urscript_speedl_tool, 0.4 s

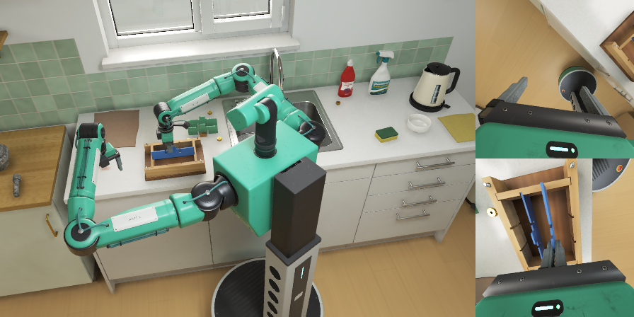R -332 1294 1397, 0 100 0, 16 0 -99, 3. L -526 1151 1108, 0 100 0, 78 0 63, 110. Base. Camera 1408, -1 70 72, 100 2 0

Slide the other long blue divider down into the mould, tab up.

speedl(in_tool([-0.002, 0.000, 0.019, 0.00, 0.00, 0.00]), a=5) # right
rq_move(254) # right
speedl(in_tool([0.000, 0.000, 0.000, 0.00, 0.00, 0.00]), a=5) # left
rq_move(0) # left
set_base([0.000, 0.000, 0.000])
